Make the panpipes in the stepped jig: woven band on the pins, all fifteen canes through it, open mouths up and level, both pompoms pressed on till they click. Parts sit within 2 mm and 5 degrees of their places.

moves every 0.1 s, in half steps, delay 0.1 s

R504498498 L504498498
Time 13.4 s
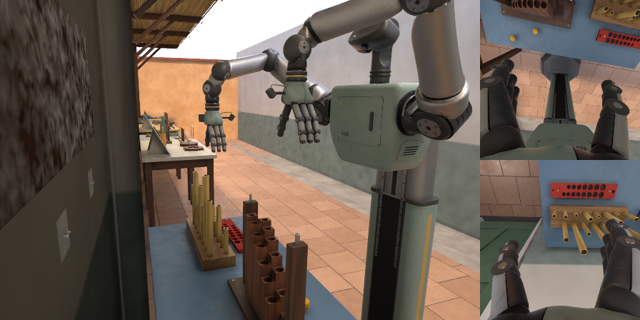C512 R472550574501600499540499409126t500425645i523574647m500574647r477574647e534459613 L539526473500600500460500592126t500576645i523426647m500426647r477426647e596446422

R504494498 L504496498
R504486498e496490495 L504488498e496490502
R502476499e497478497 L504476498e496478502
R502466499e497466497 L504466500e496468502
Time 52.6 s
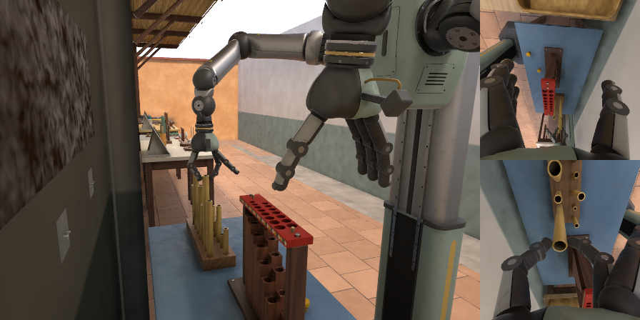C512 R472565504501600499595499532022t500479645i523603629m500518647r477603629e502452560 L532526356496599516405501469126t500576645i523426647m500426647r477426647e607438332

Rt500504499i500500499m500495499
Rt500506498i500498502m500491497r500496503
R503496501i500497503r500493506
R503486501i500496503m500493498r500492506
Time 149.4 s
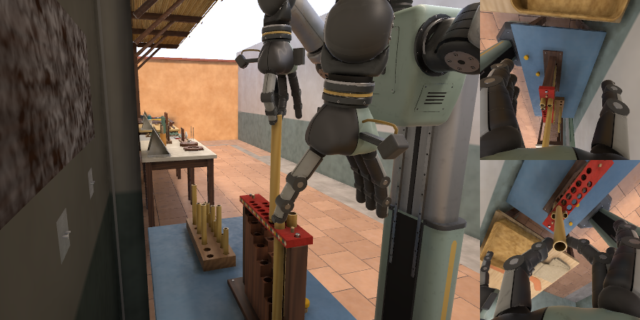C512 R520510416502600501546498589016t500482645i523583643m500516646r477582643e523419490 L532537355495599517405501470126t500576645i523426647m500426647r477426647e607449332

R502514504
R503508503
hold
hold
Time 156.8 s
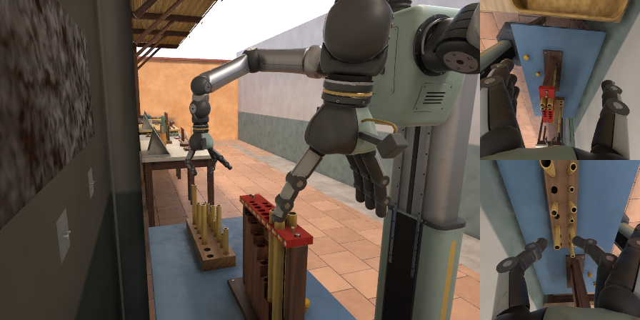C512 R463569538502600499595499533038t500472645i523603629m500527647r477602629e514464581 L532537356495599516405501469126t500576645i523426647m500426647r477426647e607449332

R463528589e499520503
R470534575e495526498
R479540555
R489538529503500501500
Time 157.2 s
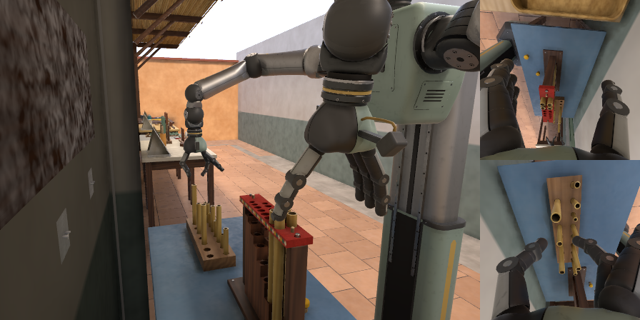C512 R455576557501600499595499532038t500472645i523603629m500527647r477602629e515469583 L532537356495599516405501470126t500576645i523426647m500426647r477426647e607449332

R497524508
R504514500
R504502498
hold
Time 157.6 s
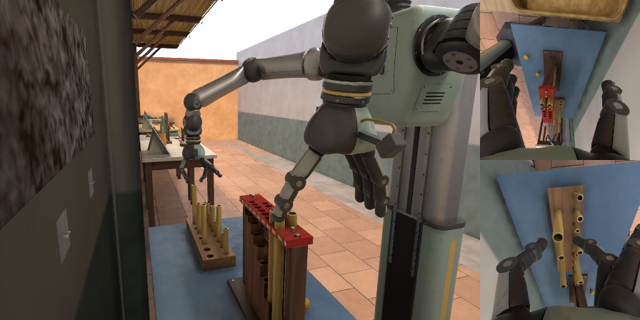C512 R453583561501600500595499532038t500472645i523603629m500527647r477602629e514472582 L532537356496599516405501470126t500576645i523426647m500426647r477426647e607450332

hold
hold
hold
R501498497
hold
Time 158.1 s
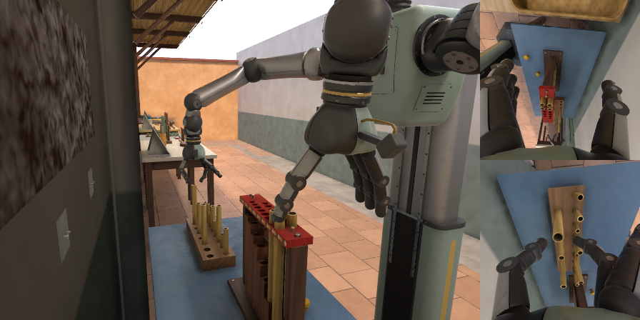C512 R453583561501600500595499532038t500472645i523603629m500527647r477602629e514472582 L532537356496599516405501470126t500576645i523426647m500426647r477426647e607450332

hold
hold
R500510500t500504500m500496500
R498522501t500507500m500493500
R500528500t500510500m500490500
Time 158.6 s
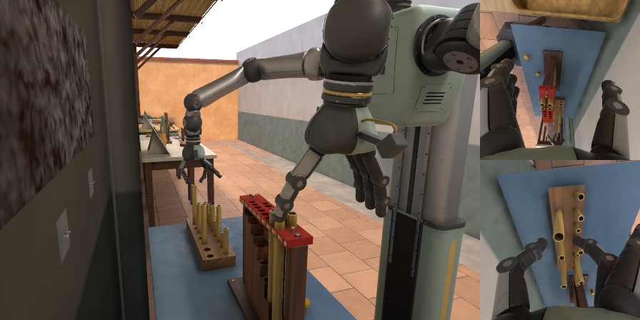C512 R453584560501600500595499532037t500472645i523603629m500526647r477602629e514473581 L532537356496599516405501470126t500576645i523426647m500426647r477426647e607450332

R503526501498502501500t500502500m500498500
R503516501t500505499i500498502m500493498r500498502
R503502501500500500500t500502500i500499500m500498500r500501500
Rt500505500m500495500
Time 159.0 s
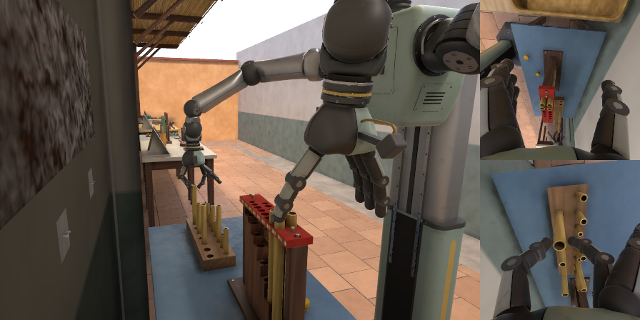C512 R453589561501600499595499532023t500478645i523602629m500519646r477602629e513476580 L532537356496599516405501470126t500576645i523426647m500426647r477426647e607450332

Rt500502500i500501499m500500501
Rt500503499i500502498m500495498r500498502
R502496499i500500499r500495505
R502486499t500503499i500499501m500494498r500494505
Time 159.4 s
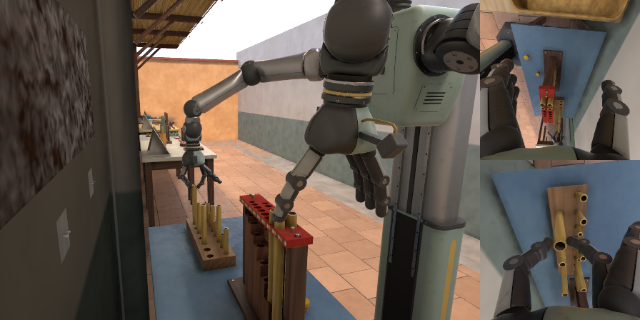C512 R453589561501600499595499532018t500481645i523599632m500517647r477603629e512476579 L532537356496599516405501469126t500576645i523426647m500426647r477426647e607450332

R503470501i500499501
R503444501t500504499m500496499r500496503
R504420498r500496503
R508406492i500499500r500495503
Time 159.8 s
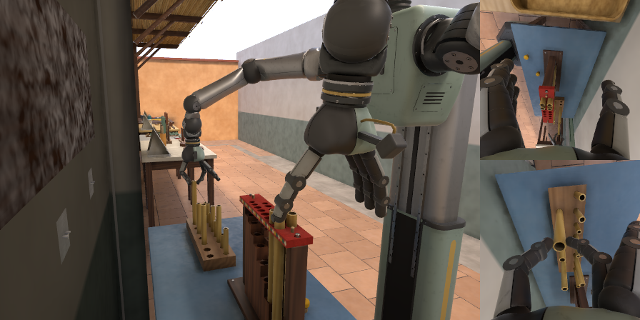C512 R453583561501600499595499532017t500481645i523597634m500516646r477597634e514473581 L532537356496599516405501470126t500576645i523426647m500426647r477426647e607450332

R511400486
R515402476i500499501m500494498r500496503
R521408464t500504499i500494504m500493498r500497502e509460505
R525412454t500505499r500495503
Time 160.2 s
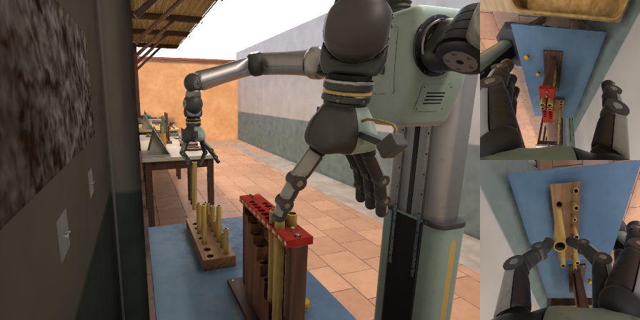C512 R455562558501600499595500532017t500482645i523596635m500516646r477592637e518465586 L532537356496599516405501469126t500576645i523426647m500426647r477426647e607450332

R530418445t500505498i500495503m500492497r500495503e502460495
R536432438i500495503r500495503e497460488
R539442430t500505498i500494503r500496503e495458485
R544454421i500494503r500496502e491462480
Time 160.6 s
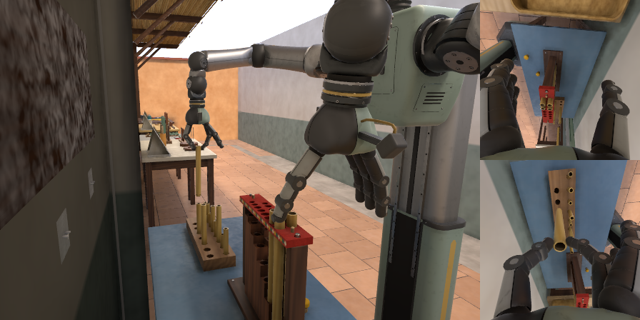C512 R461545546501600500595500532016t500482645i523589639m500516646r477586641e520456586 L532537356496599516405501470126t500576645i523426647m500426647r477426647e607449332

R546458416e488458473
R547460414e486460469
R549460413i500498501e486454463
R549462413e485450456
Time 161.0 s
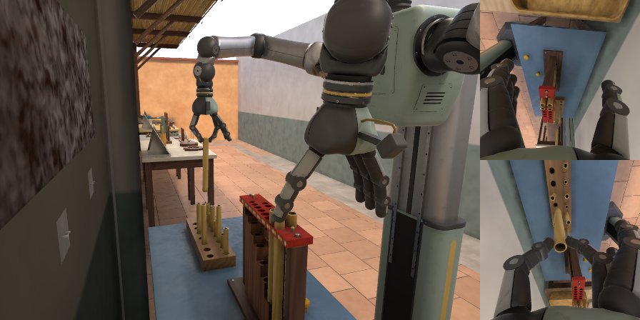C512 R470536529501600500595499532015t500482644i523584642m500515646r477582643e518448582 L532537356496599516405501470126t500576645i523426647m500426647r477426647e607450332

R549462413
R549460413e484456448
R549460413e488448442
R549460413e487454440
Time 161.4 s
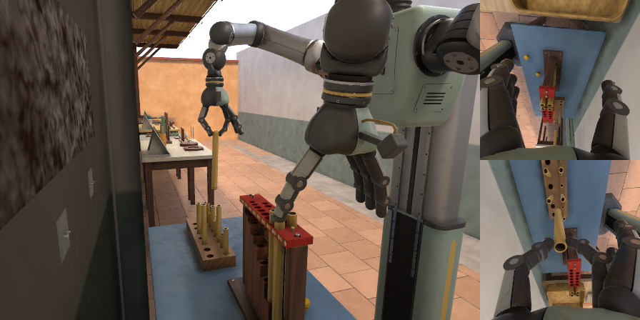C512 R481527510501600500595499532015t500482644i523582643m500515646r477582643e516438572 L532537356496599516405501470126t500576645i523426647m500426647r477426647e607450332

R549460413e485464437
R549460413
R547462414e493460431
R549466413e501452423
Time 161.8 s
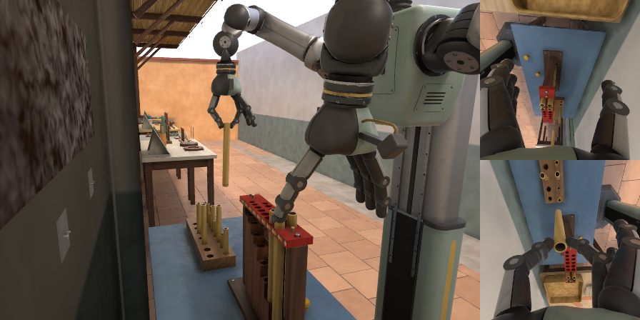C512 R491519490501600500595499532015t500482644i523582643m500515646r477582643e513428559 L532537356496599516405501470126t500576645i523426647m500426647r477426647e607450332

R549472413e500462421
R545482410e492478418
R541492405e488490413
R539500404e490496408
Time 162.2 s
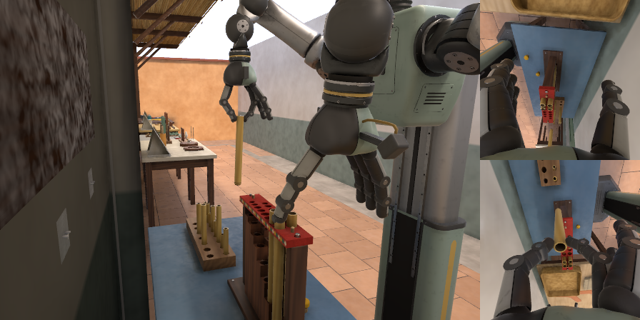C512 R502513471501600501595499532015t500482644i523582643m500515646r477582643e513420542 L532537355495599516405501470126t500576645i523426647m500426647r477426647e607450332

R534502404
R533502402
R534502404
R535504406
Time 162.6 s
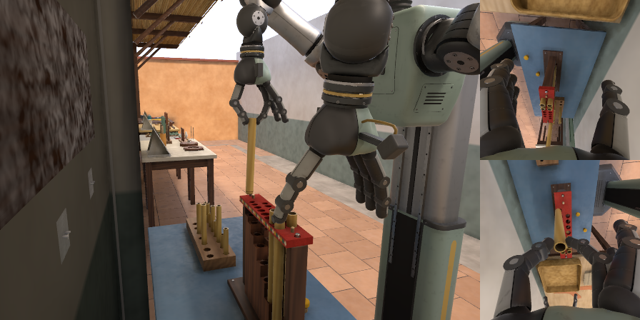C512 R509514449501600501595499532015t500482644i523582643m500515646r477582643e512419521 L532537355496599516405501470126t500576645i523426647m500426647r477426647e607450332

R532502414
R526502430e518504427
R521500443
R513498466
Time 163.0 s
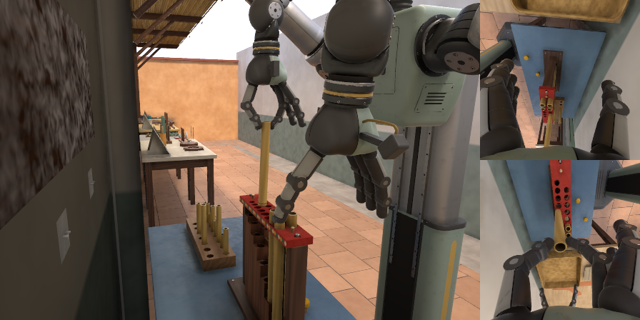C512 R516515429501600501595499532015t500482644i523582643m500515646r477582643e516421503 L532537355495599516405501469126t500576645i523426647m500426647r477426647e607449332

R508498483
hold
hold
hold
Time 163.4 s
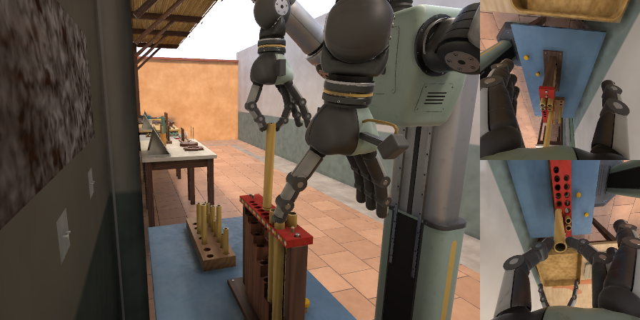C512 R518515424501600500595499532015t500482644i523582643m500515646r477582643e517421497 L532537355495599516405501470126t500576645i523426647m500426647r477426647e607449332

hold
hold
hold
R502498505
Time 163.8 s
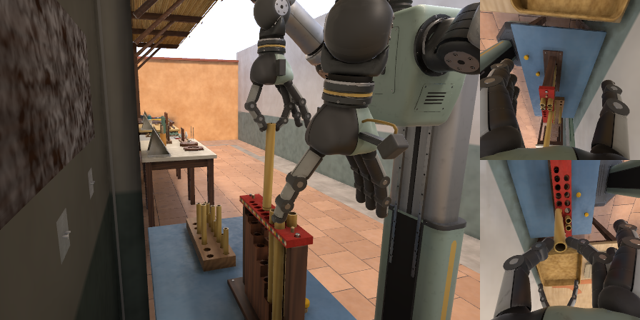C512 R518515424501600500595499532015t500482644i523582643m500515646r477582643e517421498 L532537355496599517405501470126t500576645i523426647m500426647r477426647e607449332

hold
R502498505
hold
hold
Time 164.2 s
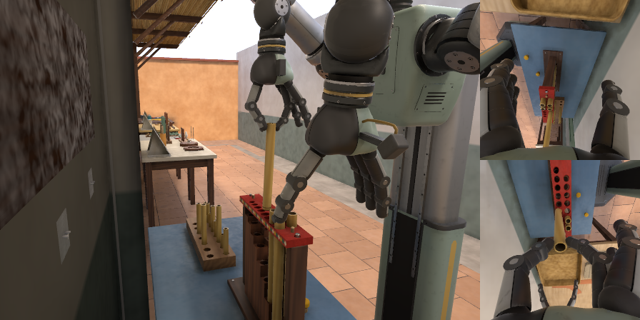C512 R518515424501600500595499532015t500482644i523582643m500515646r477582643e517421498 L532537355496599517405501469126t500576645i523426647m500426647r477426647e607449332

R503506501499500498500
R501512497501500497500
R501514497501500497500
R501514497501500497500
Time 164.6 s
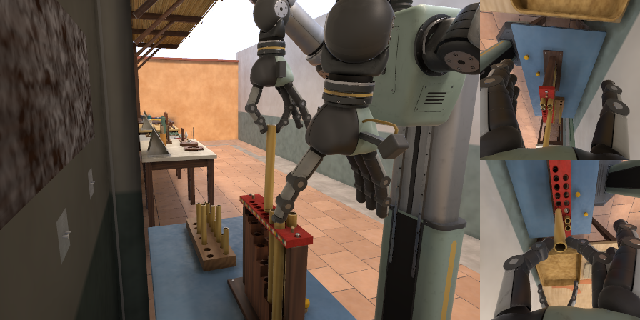C512 R518516423502600500595498532015t500482644i523582643m500515646r477582643e517422497 L532537355495599516405501470126t500576645i523426647m500426647r477426647e607449332

R502508499499500498500
hold
hold
hold
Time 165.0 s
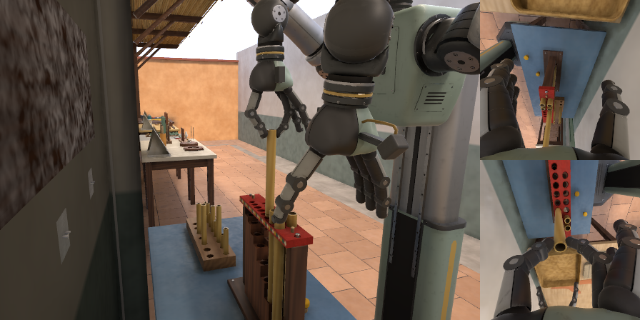C512 R518518422504600501595497532015t500482644i523582643m500515646r477582643e516424496 L532537355496599517405501470126t500576645i523426647m500426647r477426647e607449332

hold
R500500504
R500504504
R502508504
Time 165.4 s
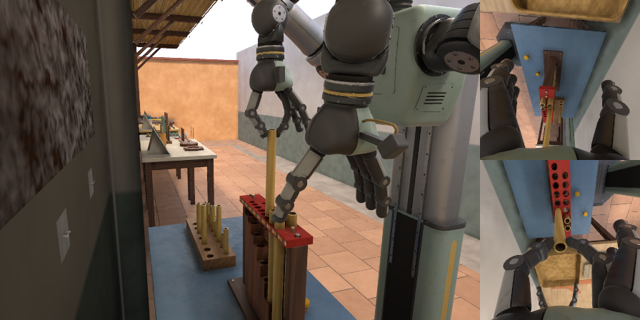C512 R518518423503600500595497532015t500482644i523582643m500515646r477582643e516424496 L532537355495599516405501470126t500576645i523426647m500426647r477426647e607449332

R502510504
R502514504
R502518504
R503534503
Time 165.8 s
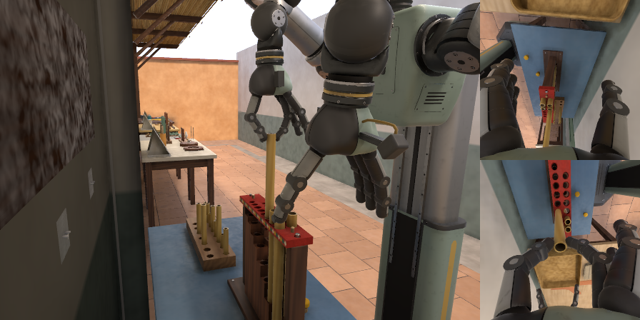C512 R518521423504600501595496532015t500482644i523582643m500515646r477582643e515425496 L532537355495599517405501469126t500576645i523426647m500426647r477426647e607449332

R503552503
R503576503
R502592504
R503596501e486554473
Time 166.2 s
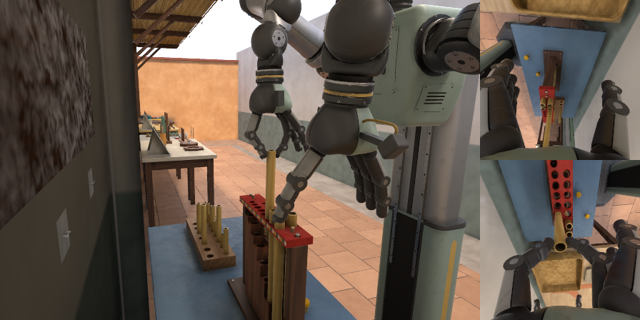C512 R518533423504600501595496532015t500482644i523582643m500515646r477582643e512432493 L532537355495599516405501470126t500576645i523426647m500426647r477426647e607449332

R503592503
R503574503
R503556503
R502536504
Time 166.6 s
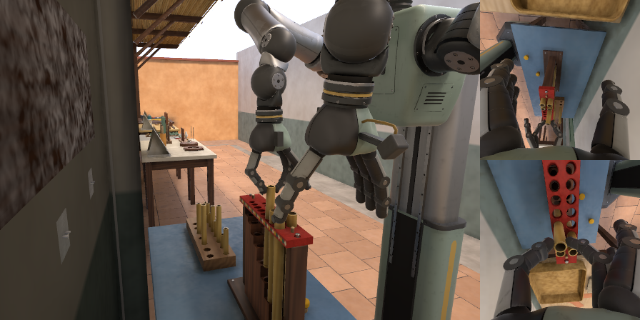C512 R519552423504600501595496532015t500482644i523582643m500515646r477582643e509443489 L532537355496599517405501470126t500576645i523426647m500426647r477426647e607449332

R502522504
R502510504
hold
hold
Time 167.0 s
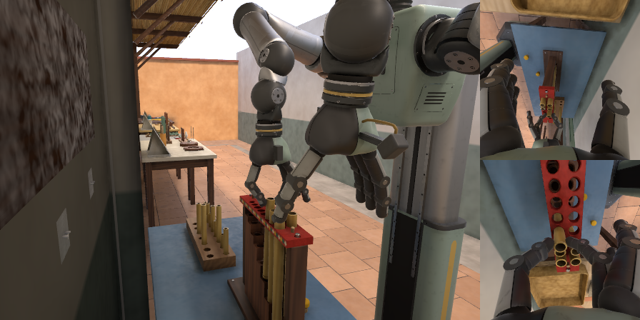C512 R519558423503600500595497532015t500482644i523582643m500515646r477582643e508447487 L532537355495599516405501470126t500576645i523426647m500426647r477426647e607449332

hold
R501500502501500497500
R498502501500500496500
R499506503
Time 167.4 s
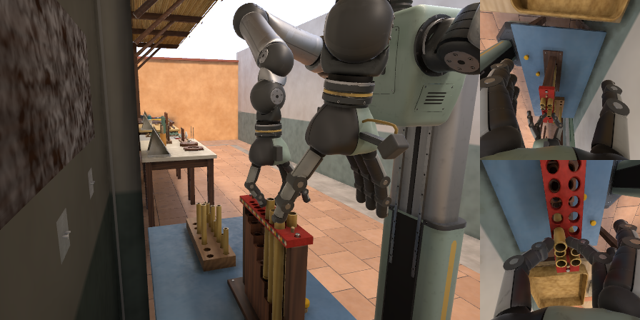C512 R518559423505600501595495532015t500482644i523582643m500515646r477582643e508447487 L532537355495599516405501470126t500576645i523426647m500426647r477426647e607449332

R502512504
R502518504
R503522501
R503516501
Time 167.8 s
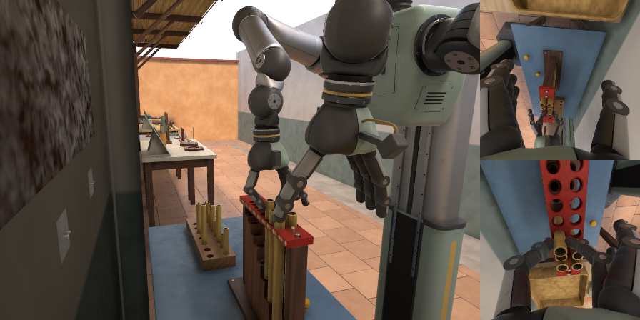C512 R518562423505600501595495532014t500483644i523582643m500514645r477582643e508449487 L532537356496599516405501470126t500576645i523426647m500426647r477426647e607449332

hold
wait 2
R503498501500500500500t500502499m500497499
Rt500501500m500499500
R502496499t500499500m500501500
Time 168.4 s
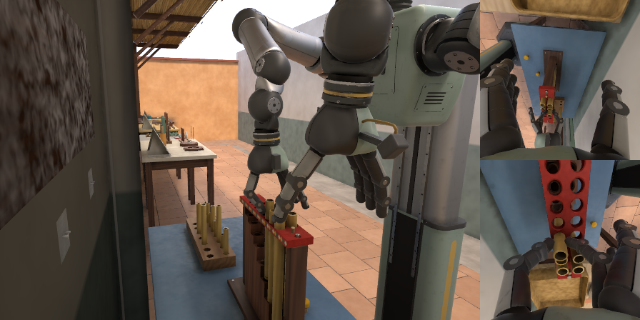C512 R518563423506600501595495532014t500483644i523582643m500515645r477582643e508451487 L532537355496599516405501470126t500576645i523426647m500426647r477426647e607449332

hold
Rt500499500m500501500
R503496503t500498500m500501500
R503486503t500495500i500501499m500505500r500501499
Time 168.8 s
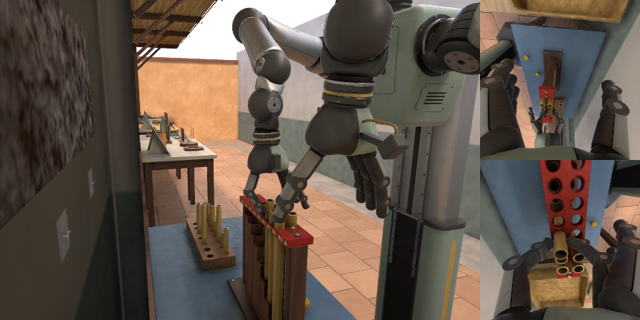C512 R518563423506600501595494532018t500481644i523582643m500517646r477582643e508451487 L532537355496599517405501469126t500576645i523426647m500426647r477426647e607449332

R503476503499500503500t500489500i500510494m500510500r500511494
R503464501500500504500t500491500i500515491r500515491
R503458501500500504500t500494500i500514491r500515490
R503462501500500504500i500509494r500510492e511470500
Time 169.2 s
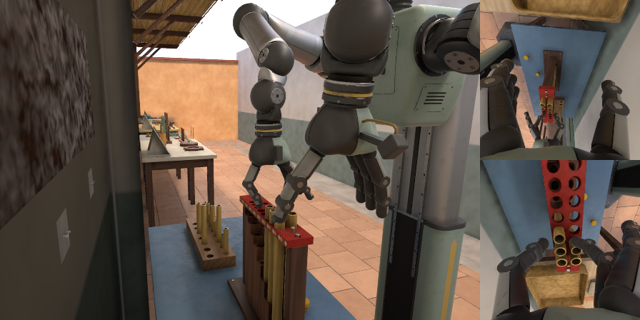C512 R518557422503600500595497532035t500473645i523593636m500525646r477594636e508448487 L532537355496599517405501469126t500576645i523426647m500426647r477426647e607449332

R503472501500500504500i500507495r500506495
R503484501i500505496r500504497
hold
Rr500501499
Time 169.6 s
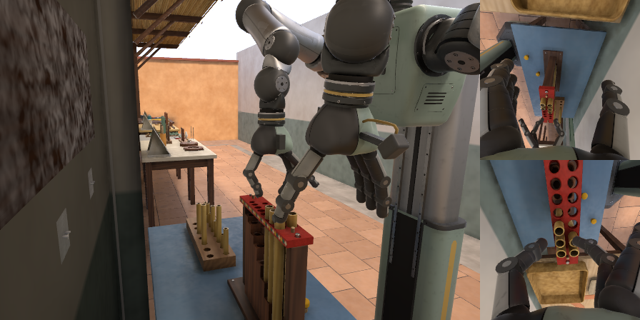C512 R519552422501600500595499532038t500471645i523601630m500527646r477602630e510443488 L532537355495599517405501470126t500576645i523426647m500426647r477426647e607449332

Ri500501499
R501498506
R499498512500502500500t500503499i500499501m500496499r500499501
R494498520500506500500t500500501i500501500m500500501r500501500
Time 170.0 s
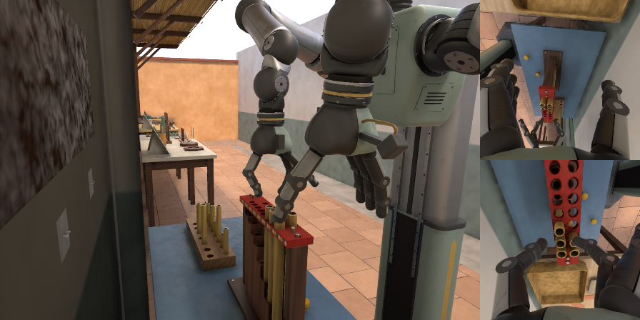C512 R518552422501600500595499532038t500471645i523602629m500527646r477602629e510443488 L532537355496599517405501470126t500576645i523426647m500426647r477426647e607449332

R483500536498512501500t500502500i500499501m500497500r500499501
R473500553498518501500t500499501i500500499m500502501r500500499
R464500573500524500500
R459500586500526500500t500499500i500503497r500503497
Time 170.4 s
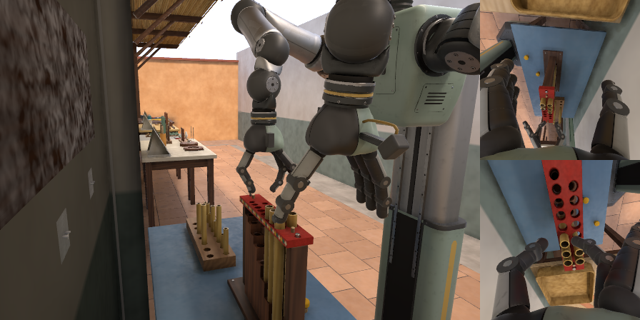C512 R512552433501600500598499519036t500472645i523600632m500526647r477599632e505443499 L532537355495599517405501470126t500576645i523426647m500426647r477426647e607449332

R457500591500528500500i500502498r500502498e477498582
R455500592500530500500e484496582
R455498592500532500500e488498582
R454498593500532500500
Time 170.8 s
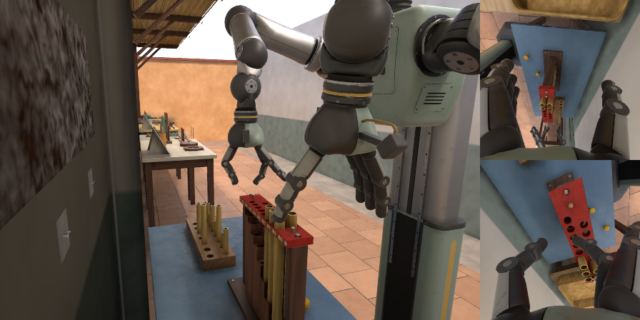C512 R503553450501600499600499500038t500472645i523599633m500527647r477598633e501442513 L532537356496599517405501470126t500576645i523426647m500426647r477426647e607450332

R454500593500530500500i500503498r500503498
R455502592500530500500
R455502592500530500500i500504496r500504496
R454504593502528499500r500503497e508504573
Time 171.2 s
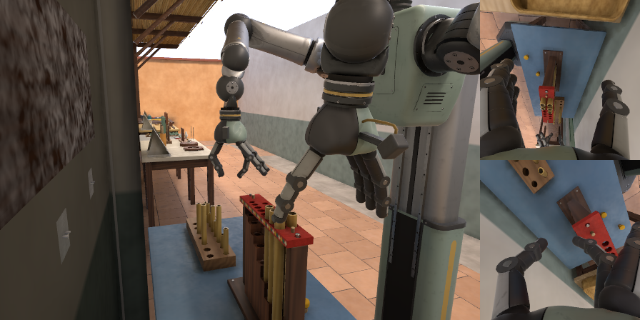C512 R491553472501600499596499473038t500471645i523600631m500527647r477600631e500444538 L532537355495599517405501470126t500576645i523426647m500426647r477426647e607450332

R456516589502524499500
R457528587500518500500e505540570
R460542583500512500500e503552566
R460554579501508502500e503560556
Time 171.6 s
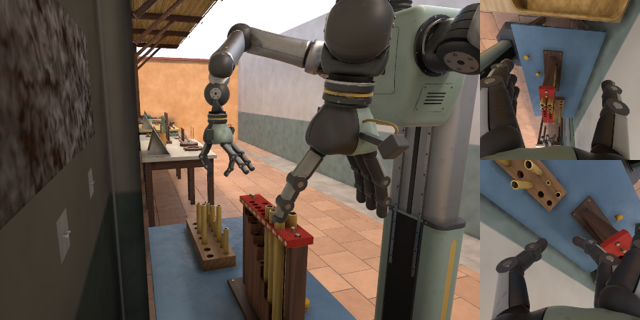C512 R483557488501600499592498461038t500471645i523602629m500527647r477602629e501447550 L532537355495599517405501469126t500576645i523426647m500426647r477426647e607450332

R463560575e504554544
R466564572e505556537
R467564569e507554530
R469566568e506550524
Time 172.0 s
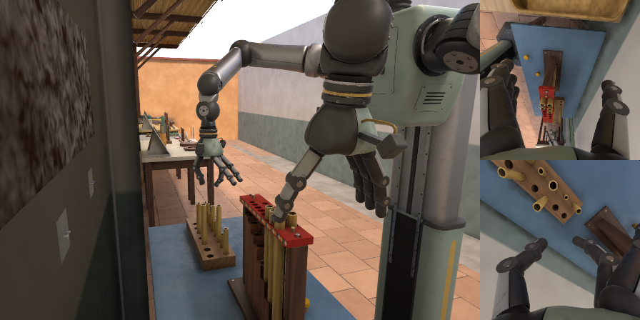C512 R474571504501600499591499459038t500471645i523602629m500527647r477602629e503459561 L532537356496599516405501469126t500576645i523426647m500426647r477426647e607450332

R472564556e503542516
R479562542e501548508
R491550524e498540501
R500532509500500500500e495526493
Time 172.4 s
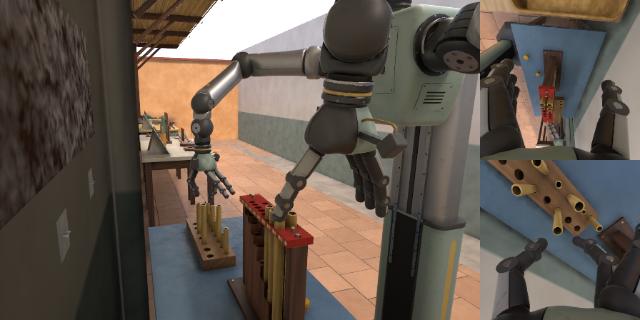C512 R468586515501600499591499459038t500471645i523602629m500527647r477602629e504469565 L532537356496599516405501469126t500576645i523426647m500426647r477426647e607449332

hold
R503504501
R502498499
hold
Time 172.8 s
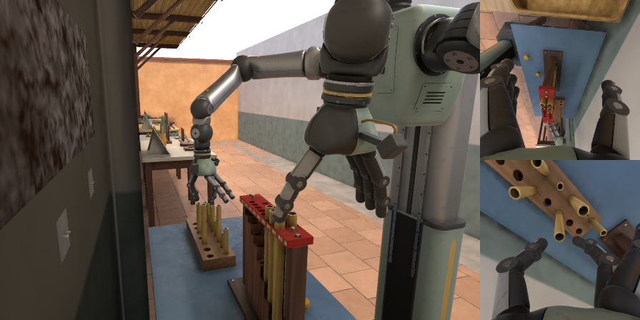C512 R468588515501600499591499459038t500471645i523602629m500527647r477602629e504472565 L532537356496599516405501470126t500576645i523426647m500426647r477426647e607449332

hold
hold
R502498499
R501498497
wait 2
